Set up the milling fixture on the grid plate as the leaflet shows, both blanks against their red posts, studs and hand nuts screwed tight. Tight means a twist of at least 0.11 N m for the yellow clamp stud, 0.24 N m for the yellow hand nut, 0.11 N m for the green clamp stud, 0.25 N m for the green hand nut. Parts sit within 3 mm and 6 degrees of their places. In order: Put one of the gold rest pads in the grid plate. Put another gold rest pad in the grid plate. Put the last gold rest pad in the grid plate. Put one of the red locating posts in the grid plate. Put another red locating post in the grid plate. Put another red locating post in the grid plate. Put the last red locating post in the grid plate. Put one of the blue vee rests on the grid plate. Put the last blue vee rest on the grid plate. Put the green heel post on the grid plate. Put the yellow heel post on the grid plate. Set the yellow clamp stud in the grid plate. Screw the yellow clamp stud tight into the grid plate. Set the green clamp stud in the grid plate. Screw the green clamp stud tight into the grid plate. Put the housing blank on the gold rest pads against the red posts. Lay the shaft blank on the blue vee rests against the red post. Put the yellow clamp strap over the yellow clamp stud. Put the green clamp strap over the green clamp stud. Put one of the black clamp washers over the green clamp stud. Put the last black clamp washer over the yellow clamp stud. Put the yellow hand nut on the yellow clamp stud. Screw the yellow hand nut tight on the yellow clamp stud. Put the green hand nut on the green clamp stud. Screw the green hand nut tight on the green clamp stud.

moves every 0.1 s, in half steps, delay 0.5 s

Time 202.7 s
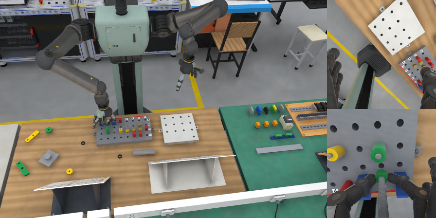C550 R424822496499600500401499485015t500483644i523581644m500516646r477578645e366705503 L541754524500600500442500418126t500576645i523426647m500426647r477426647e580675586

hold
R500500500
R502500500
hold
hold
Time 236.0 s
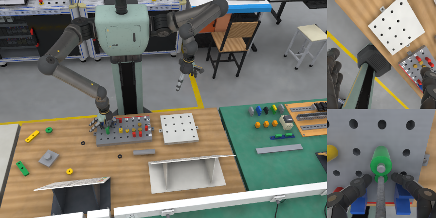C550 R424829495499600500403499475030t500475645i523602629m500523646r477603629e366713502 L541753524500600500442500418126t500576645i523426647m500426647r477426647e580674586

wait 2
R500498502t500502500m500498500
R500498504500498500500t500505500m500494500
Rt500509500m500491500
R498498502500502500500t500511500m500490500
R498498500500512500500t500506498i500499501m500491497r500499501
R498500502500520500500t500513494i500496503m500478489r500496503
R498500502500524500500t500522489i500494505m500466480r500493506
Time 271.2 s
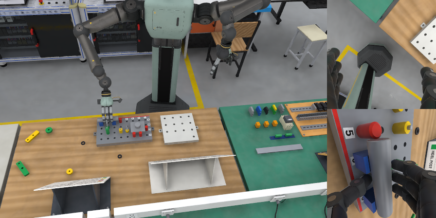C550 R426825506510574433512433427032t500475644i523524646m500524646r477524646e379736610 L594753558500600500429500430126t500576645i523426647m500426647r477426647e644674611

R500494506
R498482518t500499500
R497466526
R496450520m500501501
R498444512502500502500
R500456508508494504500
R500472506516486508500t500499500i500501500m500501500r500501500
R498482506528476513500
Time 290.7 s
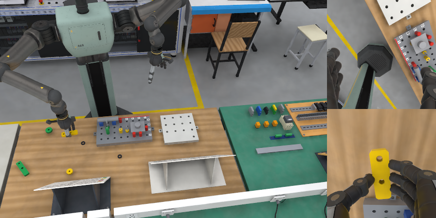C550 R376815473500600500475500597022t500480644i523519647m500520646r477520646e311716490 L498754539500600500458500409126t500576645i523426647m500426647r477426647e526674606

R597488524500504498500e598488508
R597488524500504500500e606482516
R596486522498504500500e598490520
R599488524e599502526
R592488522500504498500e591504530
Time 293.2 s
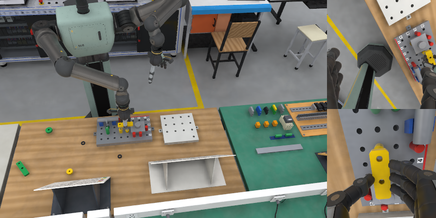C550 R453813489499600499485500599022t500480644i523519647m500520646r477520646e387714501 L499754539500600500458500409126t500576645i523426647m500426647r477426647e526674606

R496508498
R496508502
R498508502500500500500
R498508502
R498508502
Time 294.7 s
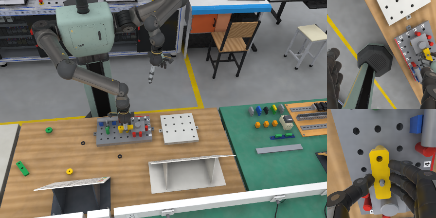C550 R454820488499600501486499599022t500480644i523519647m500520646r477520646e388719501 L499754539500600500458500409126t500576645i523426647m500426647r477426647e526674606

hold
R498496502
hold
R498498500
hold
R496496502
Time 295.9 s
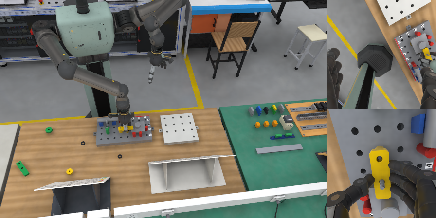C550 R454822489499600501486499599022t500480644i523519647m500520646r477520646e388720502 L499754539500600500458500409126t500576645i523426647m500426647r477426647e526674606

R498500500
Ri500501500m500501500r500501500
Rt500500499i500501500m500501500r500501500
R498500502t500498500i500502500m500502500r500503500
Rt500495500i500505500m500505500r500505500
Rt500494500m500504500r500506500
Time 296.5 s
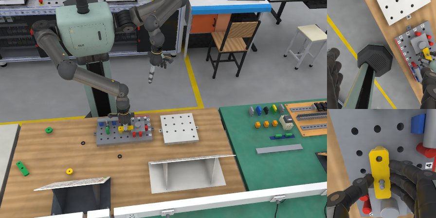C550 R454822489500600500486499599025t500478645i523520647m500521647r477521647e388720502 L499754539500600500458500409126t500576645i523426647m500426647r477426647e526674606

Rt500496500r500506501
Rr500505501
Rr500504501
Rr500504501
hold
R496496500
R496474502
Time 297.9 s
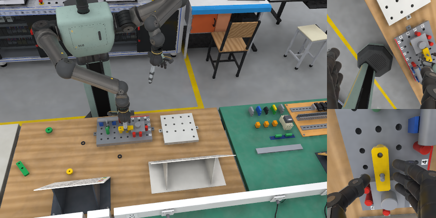C550 R453815488500600500487500599036t500472645i523526647m500526647r477529647e387717501 L499754539500600500458500409126t500576645i523426647m500426647r477426647e526674606

R399492458500520500500r500501500e416486480
R399492458500520502500e414488484
R399492458500518502500t500499500e418496490
R397496458500518500500e414498494
R397494456500518500500e418492500
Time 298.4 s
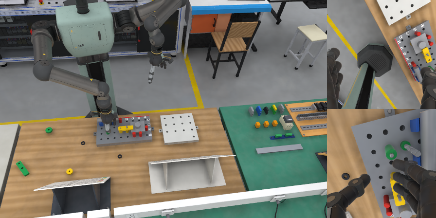C550 R429809478500600501502499600036t500472645i523526647m500526647r477527647e364712490 L499754539500600500458500409126t500576645i523426647m500426647r477426647e526674606

R397494458500518500500t500499500i500501500m500501500
R397494458500518500500
R399494456500518500500t500499500r500501500
R399500458500518502500
R397502458500520502500
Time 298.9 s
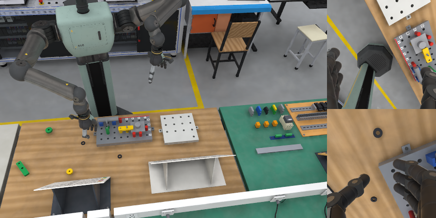C550 R402807467500600500520500598038t500471645i523527647m500527647r477527647e339709486 L499754539500600500458500409126t500576645i523426647m500426647r477426647e526674606

R397502458500520500500e444500515
R397504456500518500500t500499500i500501500m500501500r500501500e452498515
R401504458498518500500
R397506458498520502500t500499500
R399502458500518502500m500501500
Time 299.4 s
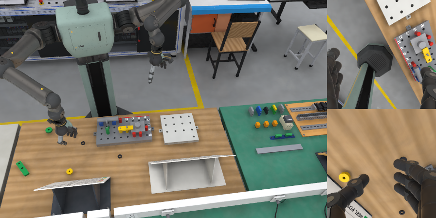C550 R375807455500600501536499593040t500471645i523528647m500528647r477528647e318709489 L499754539500600500458500409126t500576645i523426647m500426647r477426647e526675607

R399504458500518500500
R401504458500518500500
R399504458498518502500t500499500i500501500m500501500r500501500
R399504458498520502500
R405506462500518500500e508510496
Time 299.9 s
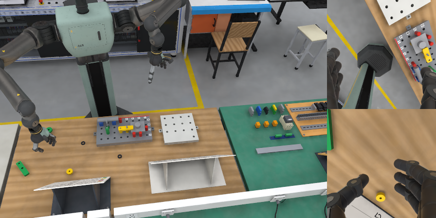C550 R347808443500600501553499585041t500470645i523529647m500529647r477529647e303709493 L498754539500600500458500409126t500576645i523426647m500426647r477426647e526674606

R429524471500514500500e516518490
R456546483498508502500e522526492
R480554494
R496550500
R502532504
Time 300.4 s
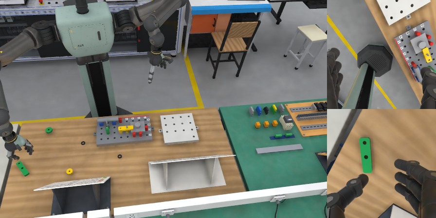C550 R320810431501600501567499574043t500469645i523529647m500530647r477529647e297712496 L498754539500600500458500409126t500576645i523426647m500426647r477426647e526674606

R500510502
hold
R500498504
R502500502
R508522496
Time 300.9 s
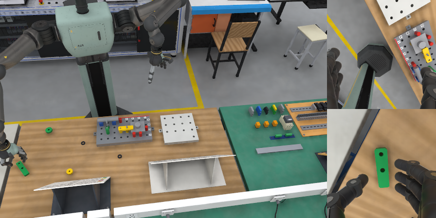C550 R311822428500600501571499571043t500469645i523530647m500530647r477530647e301718494 L498754539500600500458500409126t500576645i523426647m500426647r477426647e526674606

R516546492500500498500
R516554492
R510548494t500501500i500498500m500498500r500498500
R504530498t500505500i500494500m500495500r500494500
R502516502t500508500i500491500m500491500r500491500
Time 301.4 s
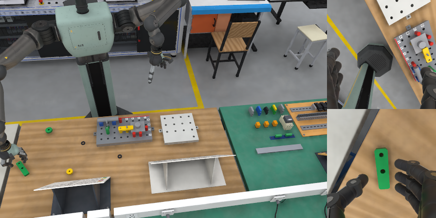C550 R312824427500600500571499571043t500469645i523530647m500530647r477530647e301719494 L498753539500600500458500409126t500576645i523426647m500426647r477426647e526674606

Rt500510500i500489500m500489500r500489500
Rt500512500i500494500m500489500
R498500502t500505500i500494499m500494499r500494499
Rt500503499i500497499m500498499r500497499
Rt500512495i500492497m500493497r500491497
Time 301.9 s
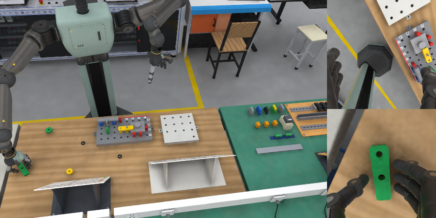C550 R314836425501600501571499571038t500471645i523526647m500527647r477526647e310728491 L498754539500600500458500409126t500576645i523426647m500426647r477426647e526674606

Rt500521490i500487495m500488495r500487495
R498498502t500525489i500486495m500486495r500485495
R500484504
R500468504
R500458502500496500500
R500460504500490500500
R500470504500480500500
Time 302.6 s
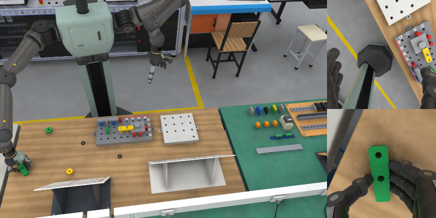C550 R315836425501600500571499571023t500478645i523519646m500519646r477519647e310729491 L498754539500600500458500409126t500576645i523426647m500426647r477426647e526674606

R500482502500468500500
R500488502500464500500
R502488502500464500500
R500488504500462500500
R500486504498462500500e500498498
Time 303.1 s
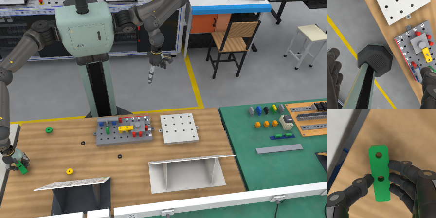C550 R314829425501600501568499573022t500479644i523519646m500519646r477519647e307724492 L498754539500600500458500409126t500576645i523426647m500426647r477426647e526674606

R500486502498462500500e500504500
R500488504500464500500e504504498
R500492504500478500500
hold
hold
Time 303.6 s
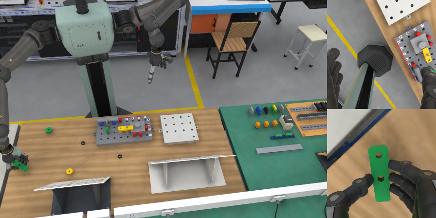C550 R314827425501600501541499591022t500479644i523519646m500519646r477519647e307721492 L498754539500600500458500409126t500576645i523426647m500426647r477426647e526674606

hold
hold
hold
R502496504
hold
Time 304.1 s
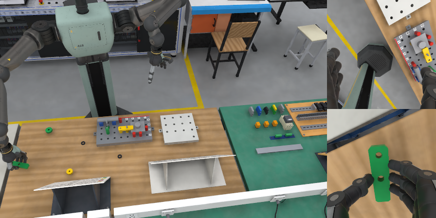C550 R314825425501600501517499599022t500479644i523519646m500519646r477519647e306721492 L498754539500600500458500409126t500576645i523426647m500426647r477426647e526674606

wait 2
B501508506
B502522517
B503537528
B504548536
B504554540
B504550538
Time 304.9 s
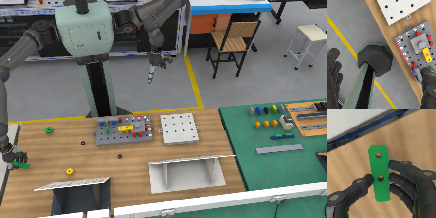C550 R315825425501600501517499599022t500479644i523519646m500519646r477519647e306721492 L498753539500600500458500409126t500576645i523426647m500426647r477426647e526674606

B503539530
B503526521
hold
hold
hold
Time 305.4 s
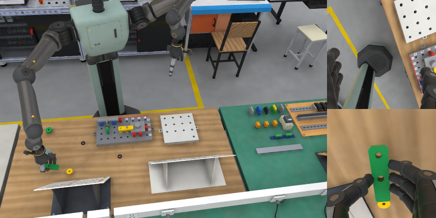C550 R361824424501600501505499600022t500479644i523519646m500519646r477519647e338720489 L530754559499600500469500405126t500576645i523426647m500426647r477426647e546675627

hold
hold
hold
hold
hold
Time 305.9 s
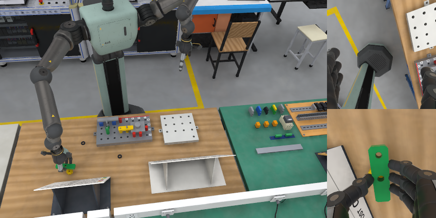C550 R377825424501600501500499600022t500479644i523519646m500519646r477519647e358721489 L539753568500600500474500403126t500576645i523426647m500426647r477426647e555673639

hold
hold
R514486524500484500500
R531474547500468500500
R539466563498458500500
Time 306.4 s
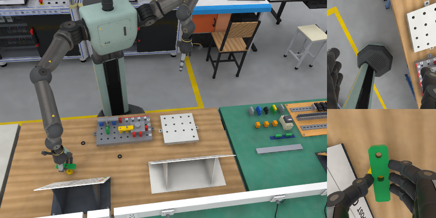C550 R378824425501600501500499600022t500479644i523519646m500519646r477519647e358721489 L540754568499600500474500403126t500576645i523426647m500426647r477426647e555674640

R544464573500452500500
R548462575500448500500
R550464575500448500500
R546466575502450500500
R548466575502448500500
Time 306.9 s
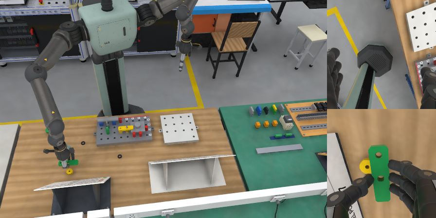C550 R382822431501600501484500599022t500479644i523519646m500519646r477519647e353717490 L539754568500600500474500403126t500576645i523426647m500426647r477426647e555674639

R548466575500448500500e502474502
R550468577500448500500e508474500
R548472577500448500500e514478498
R548476579502448500500
R550476579502448500500
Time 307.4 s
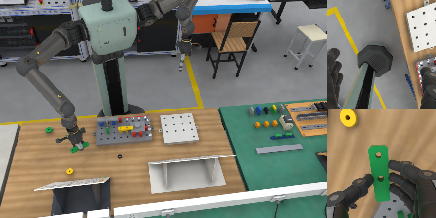C550 R395813451500600500439500580022t500479644i523519646m500519646r477519647e344709493 L539754568500600500474500403126t500576645i523426647m500426647r477426647e555674639

R550478577500448500500
R550478577500448500500
R548480577500450500500
R546486573500452500500e546484491
R539496565502454500500e546490491
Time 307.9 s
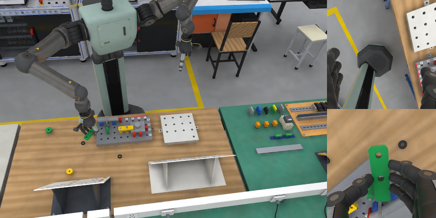C550 R410805474500600500407500536022t500479644i523519646m500519646r477519647e347702493 L539754568500600500474500403126t500576645i523426647m500426647r477426647e555674639

R525520541502472500500e538506491
R510536518e524518492
R500528506
Rt500524489r500485494
hold
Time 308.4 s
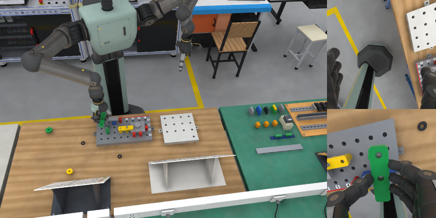C550 R421802492499600499400499493022t500479644i523519646m500519646r477519647e355699491 L540754568500600500474500403126t500576645i523426647m500426647r477426647e555674639

hold
hold
R498502500
R498506500500498502500
R498508502
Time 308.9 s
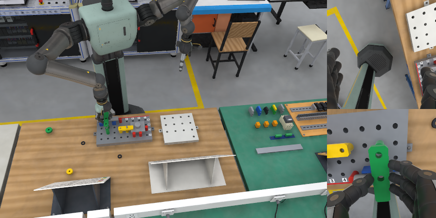C550 R424808495499600500401499485022t500479644i523519646m500519646r477519647e361701490 L540754568500600500474500403126t500576645i523426647m500426647r477426647e555674639

R498508502
R498508502
R498508502
R498508502
R498508502
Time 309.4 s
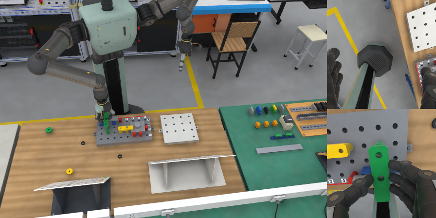C550 R424809495498600500401498484022t500479644i523519646m500519646r477518647e361701489 L540754568500600500474500403126t500576645i523426647m500426647r477426647e555674639

R500508502
R500508502
R498508502
R498510502
R498510502
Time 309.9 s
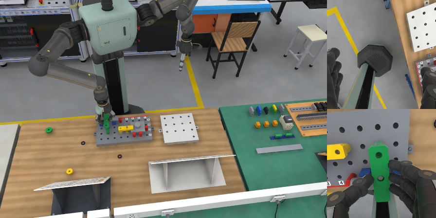C550 R423812495498600500401498484022t500479644i523519646m500519646r477518647e362703489 L540754568500600500474500403126t500576645i523426647m500426647r477426647e555674639

R498508502
R498504502
hold
hold
R498500502t500518493i500490497m500490497r500489496
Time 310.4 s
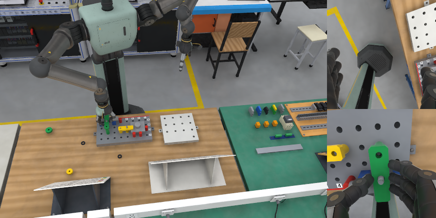C550 R424815495498600500401498484022t500479644i523519646m500519646r477518647e363705489 L540754568500600500474500403126t500576645i523426647m500426647r477426647e555674639

Rt500506498i500497499m500497499r500496499
R498498500t500499500i500501500m500501500r500501500
hold
Ri500501500m500501500r500501500
Rt500500499i500501500m500501500r500501500
Rt500498500i500503500m500503500r500503500
Rt500495500i500505500m500505500r500506500
